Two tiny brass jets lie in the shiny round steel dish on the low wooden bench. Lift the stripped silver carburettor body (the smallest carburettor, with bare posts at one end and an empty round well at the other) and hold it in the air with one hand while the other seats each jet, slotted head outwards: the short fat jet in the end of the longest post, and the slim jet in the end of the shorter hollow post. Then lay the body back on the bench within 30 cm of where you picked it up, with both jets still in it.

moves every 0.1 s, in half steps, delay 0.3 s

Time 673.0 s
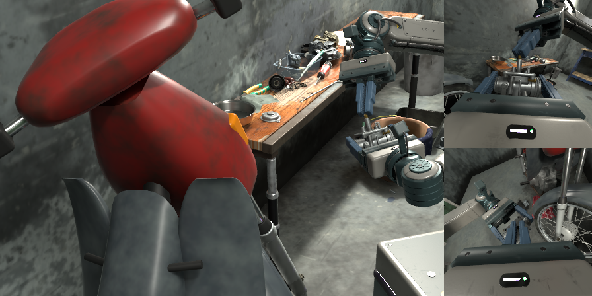C526 R568635551482559421415530542006e666616608 L570647550476500597596486523087e668621515

R501502502483502497500
R503502501
R503502498
R503502498
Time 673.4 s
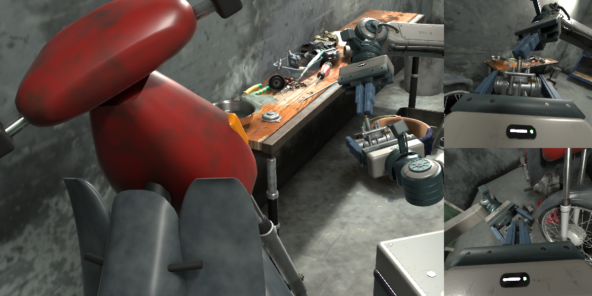C526 R567636552481548415416537539006e666617615 L570647551476500597596486523087e668621515

hold
hold
hold
hold
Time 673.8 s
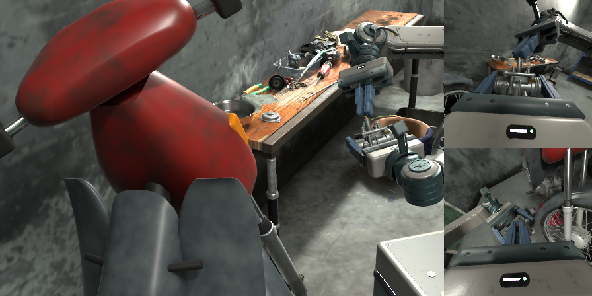C526 R567636552481545413416539538006e666617617 L570647551476500597596486523087e668621515

hold
R502500499500500500514
hold
R503500501
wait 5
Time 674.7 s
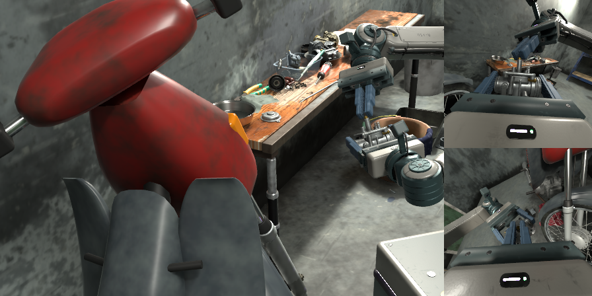C526 R568637552481545413416539538019e666617617 L570647551476500597596486523087e668621515

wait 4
R502482513
R502466530
R498446557503502501500
R491440579504504499508
R470460598508512497500
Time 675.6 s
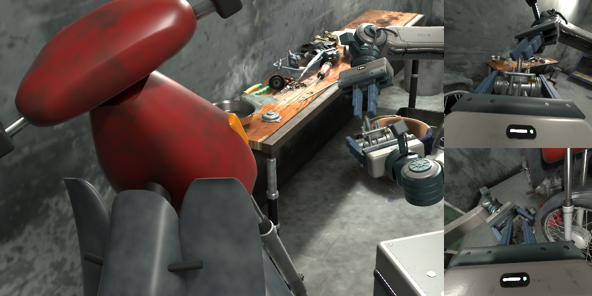C526 R568636552481545413416540538021e666617617 L570647551476500597596486523087e668621515

R449492610513522494500
R432520617516530491500
R426536619518532490500
R425542620518534490500
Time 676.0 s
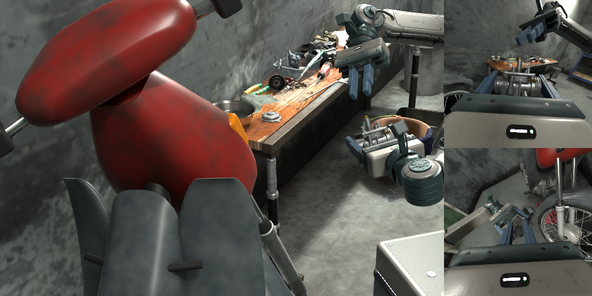C526 R566628564480547414418539541021e663617634 L570647551476500597596486523087e668621515

R425544620519534489500
R426544621520536491500
R426546621520536491500
R426546621520536491500
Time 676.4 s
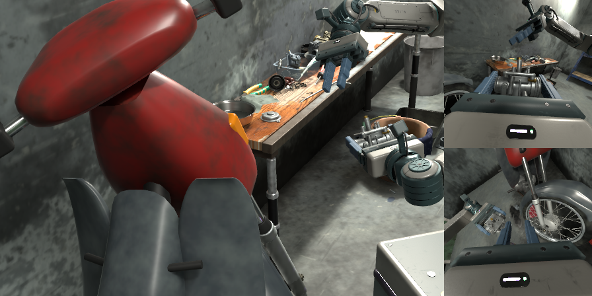C526 R556632581470555422427539556029e654612658 L570647551476500597596486523087e668621515

R426544621519534489500
R426544621519534489500
R426544621520534491500
R427544623522536490500
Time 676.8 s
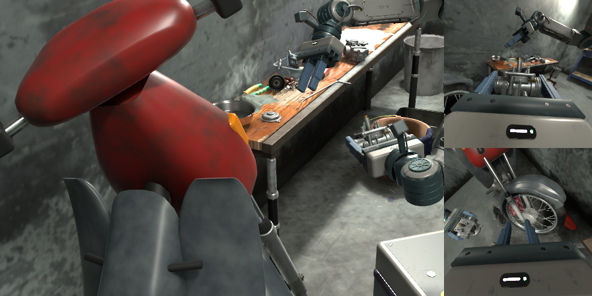C526 R541641603459566438444535575029e647606674 L570647551476500597596486523087e668621515

R428542622522536490500
R428542622522534490500
R428544622520534491500
R430544624520534491500
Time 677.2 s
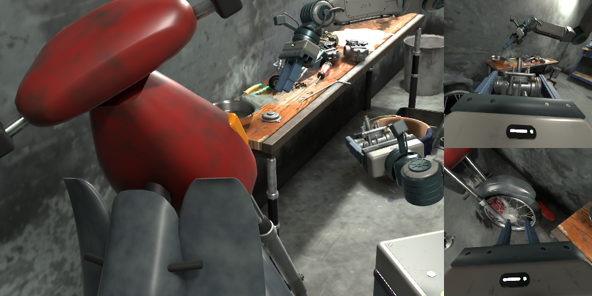C526 R529648624453575454462529588029e639601682 L570647551476500597596486523087e668621515

R431544622519536489500
R432542624521536488500
R431542622521534488500
R431542622522534490500
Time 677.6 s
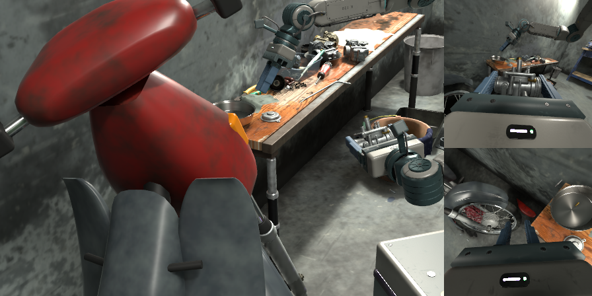C526 R516656644450582473481521596029e630599683 L570647551476500597596486523087e668621515

R433544619520534491500
R438554603518530490500
R446566583514524493500
R457576554
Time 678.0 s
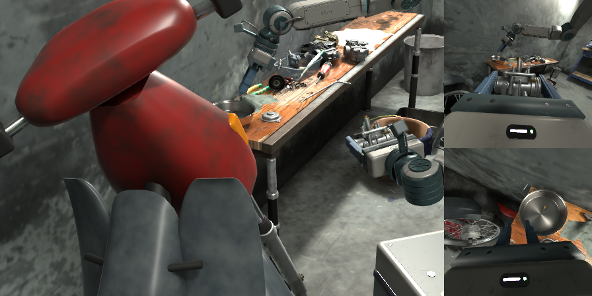C526 R504663665452588492502510599029e619600681 L570647551476500597596486523087e668621515

R469576529506508498500
R479566512
R487552502
R494530499
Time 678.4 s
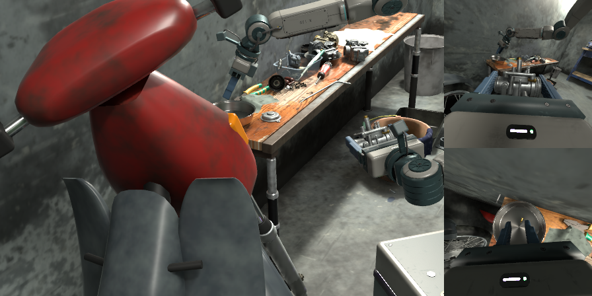C526 R494674681456590506517502599029e606601673 L570647551476500597596486523087e668621515

R498514497
hold
hold
hold
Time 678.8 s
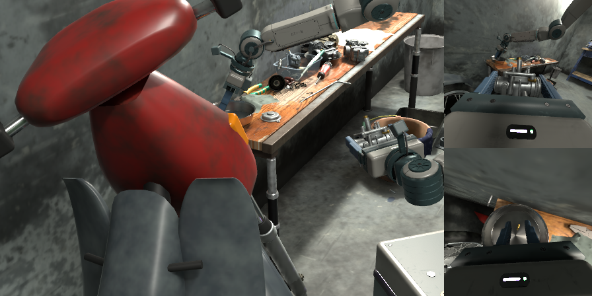C526 R491684683456590507518501598029e599603667 L570647551476500597596486523087e668621515

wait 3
R502494499
hold
R502494499
hold
hold
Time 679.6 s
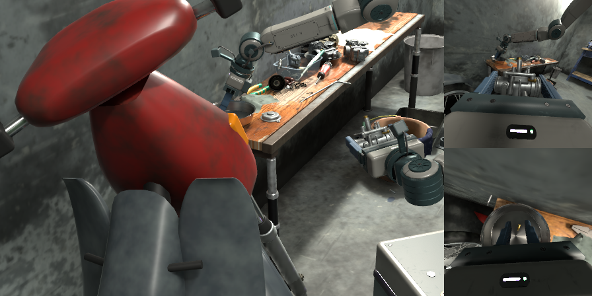C526 R490684682456590508518500598029e598603666 L570647551476500597596486523087e668621515

R500504500
R500510500500498500500
R497516499
R497516499
R499514498
R500510500
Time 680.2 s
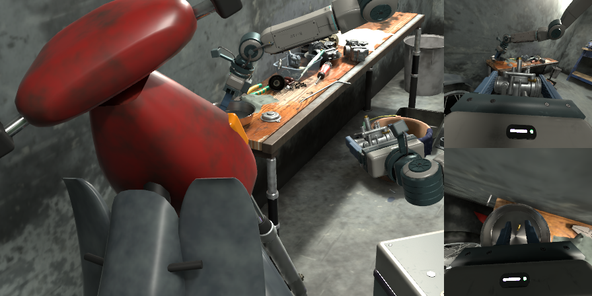C526 R490685683457590508518500598029e598603666 L570647551476500597596486523087e668621515

hold
hold
hold
hold
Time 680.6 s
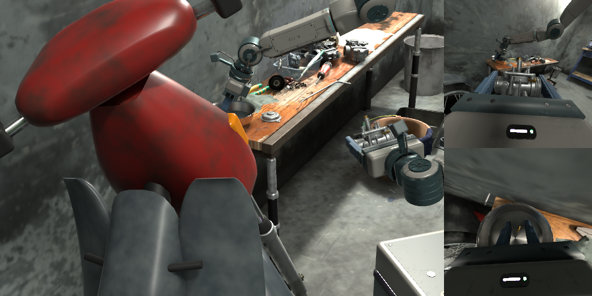C526 R490688683457590507517500599029e596603664 L570647551476500597596486523087e668621515

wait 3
R502496499500500500472
R502498499
hold
hold
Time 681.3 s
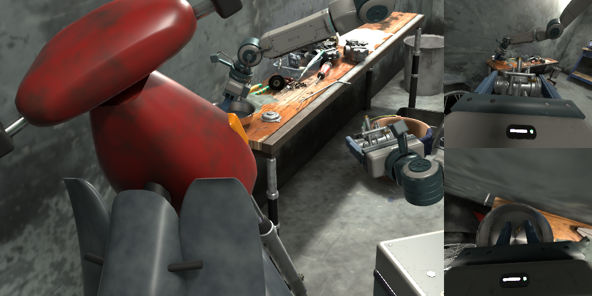C526 R490689683457590507517500599029e595603664 L570647551476500597596486523087e668621515

hold
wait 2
R503476498 L502496499502502499500
R508450497 L502496499505502497500
R518416495 L502496499509504492500
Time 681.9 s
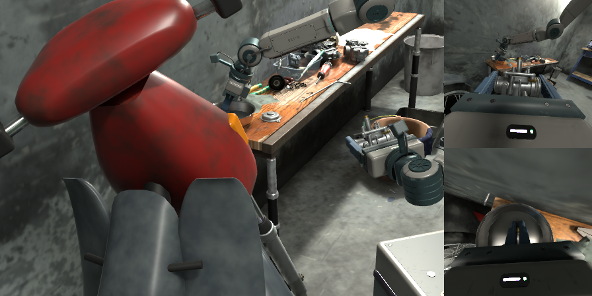C526 R490689683457590507517500599004e595603664 L570647551476500597596486523087e668621515

R533398485498498501500 L502496499510504490500
R545400457489492505500 L502496499514504488500
R551414429478486508500 L502496499515504487500
R552438403466480511500 L501496497516504484500
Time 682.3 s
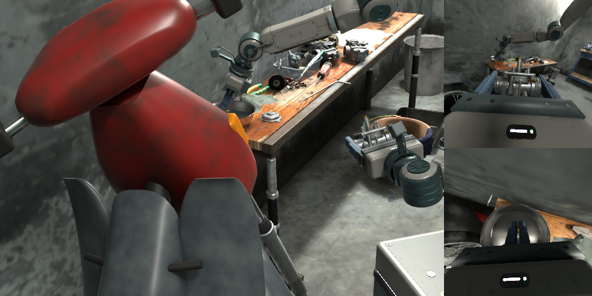C526 R491683682457590507517500598004e599603667 L570647551478499597596484522087e667621515

R549456391460476513500 L501494497518504483500
R547468385459474514500 L501494497519504482500
R546470383457474515500 L501496497522506480500
R546468383457474515500 L501496497522506480500
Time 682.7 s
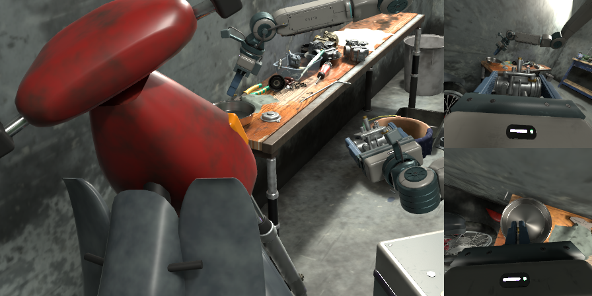C526 R497669675454589500513507599004e612601678 L570647551479493598595476518087e665621514

R547468385457474515500 L501496497522506480500
R549468384457474515500 L499494498522506480500
R550468386458474517500 L499494498521506481500
R550466386458474517500 L501494497521506481500
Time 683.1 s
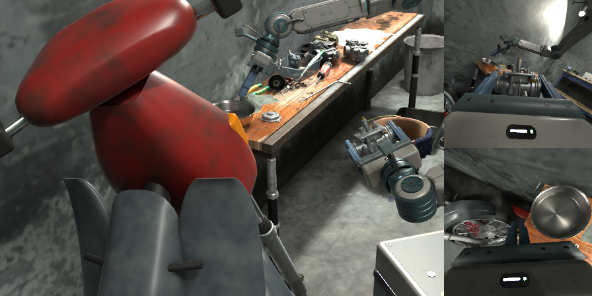C526 R506663654449580469495533594004e622600681 L570647550481483597592462511087e662621513

R548466387458474517500 L501496497519506482500
R550466388459474514500 L501496497518506483500
R550466388457474515500 L501496497517504486500
R551464390459474514500 L501496497514504485500
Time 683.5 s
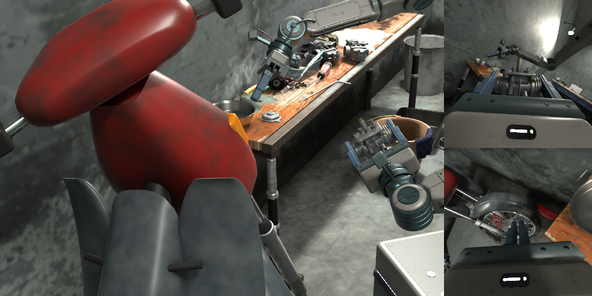C526 R513659637449568447481551584004e629602680 L570646550482474595588452504087e660621513

R552464389458474517500 L501496497514504488500
R553464391460474516500 L502496499512504489500
R553464391459474514500 L500496500510502490500
R553464393459474514500 L500496500510502490500
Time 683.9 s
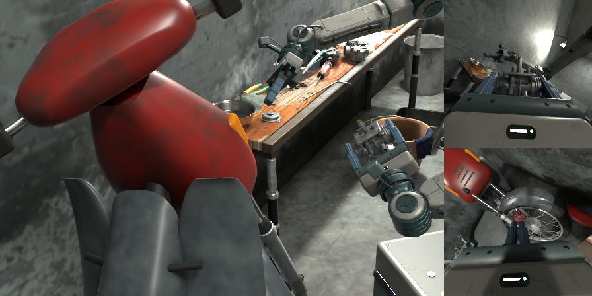C526 R522653617455546423463568563004e633606675 L569646550482465592582443495087e658621513

R553464393459474514500 L499496498509502492500
R554464395460474516500 L501496497507502493500
R554462395460474516500 L501496497505502494500
R555462397460474516500
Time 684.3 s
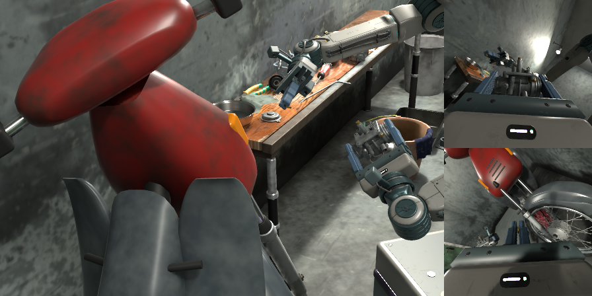C526 R531648598464522409449577539004e636612664 L569646550481461590578439490087e656621513

R555464397459474514500
R556464398459474514500 L502496499503500501500
R555464399459474514500
R554468402461476514500
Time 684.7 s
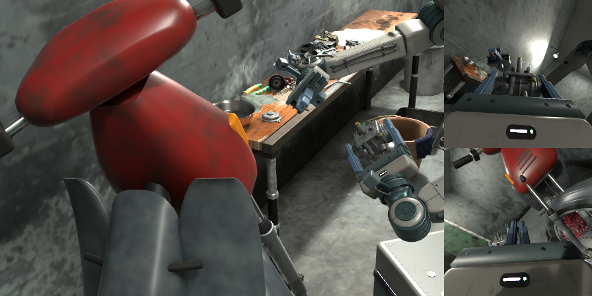C526 R540642581477497403438578512004e637617650 L569646549480458589576436487087e656621513

R552472406466478514500
R553488415475484510500
R551502429485488506500
R542514452
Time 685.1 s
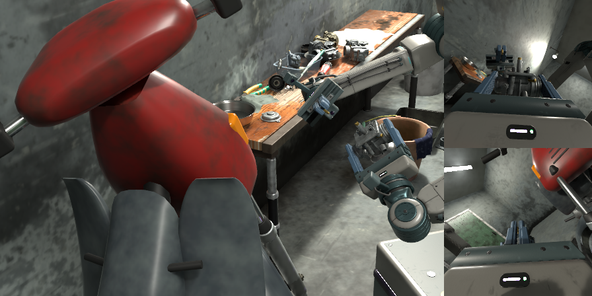C526 R549637564493472404433572484004e636621633 L569646549480458588576436486087e656621513

R531518474
R519516489
R514510495
hold
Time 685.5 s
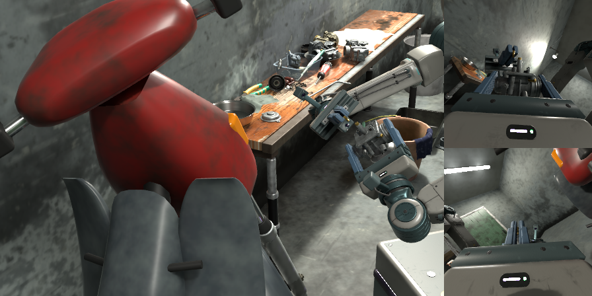C526 R557636551501461408431567471004e637622620 L569646549480457588576436486087e656621513

hold
hold
hold
hold
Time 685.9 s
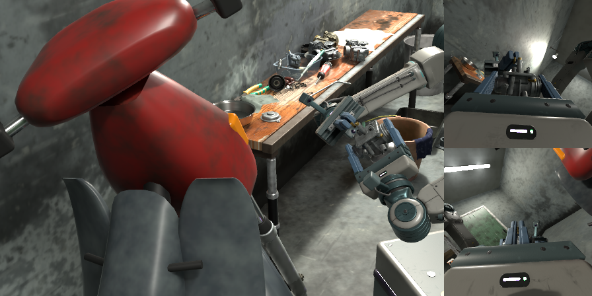C526 R559639550502461408431567471004e638622619 L569646549480457588576436486087e656621513

hold
R501500502
hold
hold
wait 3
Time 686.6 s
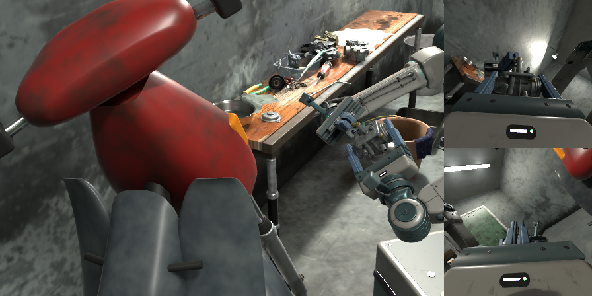C526 R560639550502461408431567471004e638622619 L569646549480457588576436486087e656621513

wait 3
R504500499501502502500
R508502497501502504500
hold
R508502497
R506502498
R504502499
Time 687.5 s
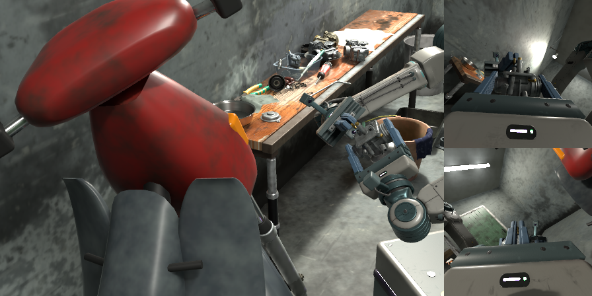C526 R560639550501461408431566471004e639622619 L569646549480457588576436486087e656621513

R503502498
hold
R503500498
R503500498
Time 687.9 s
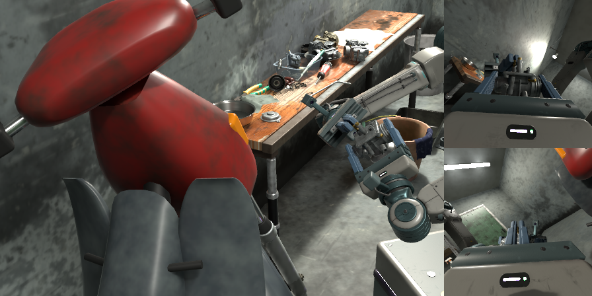C526 R561640549502461408430565471004e639622619 L569646549480457588576436486087e656621513

R504500495
hold
R502500496
R502500496
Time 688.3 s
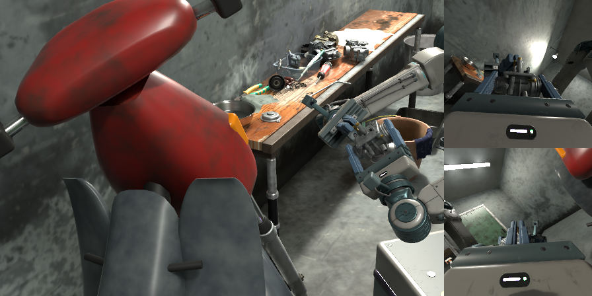C526 R561640549501461408430565471004e639622619 L569646549480458588576436486087e656621513

hold
hold
hold
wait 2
R503498501498502501500
